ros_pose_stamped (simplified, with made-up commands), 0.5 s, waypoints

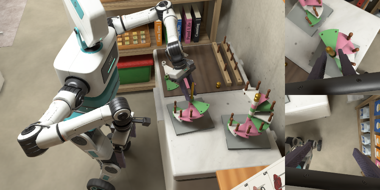R 338 -380 254, 0 0 -100, 0 -100 0, 128. L 530 18 168, 37 -22 -90, -51 -86 0, 36. Base. Camera 603 -910 1248, -21 62 -76, 96 26 -6
right_pose: {position: {x: 0.3382, y: -0.3797, z: 0.2542}, orientation: {x: -1.000, y: 0.000, z: 0.000, w: 0.000}}
right_gripper: {position: 0.1280}
left_pose: {position: {x: 0.5305, y: 0.0183, z: 0.1685}, orientation: {x: 0.941, y: -0.255, z: 0.215, w: 0.060}}
left_gripper: {position: 0.0358}
base: {forward: 0.0000, left: 0.0000, turn_left: 0.000}

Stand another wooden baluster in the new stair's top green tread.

right_pose: {position: {x: 0.3381, y: -0.3796, z: 0.2542}, orientation: {x: -1.000, y: 0.000, z: 0.000, w: 0.000}}
left_pose: {position: {x: 0.5170, y: 0.0576, z: 0.1972}, orientation: {x: 0.927, y: -0.274, z: 0.244, w: 0.072}}
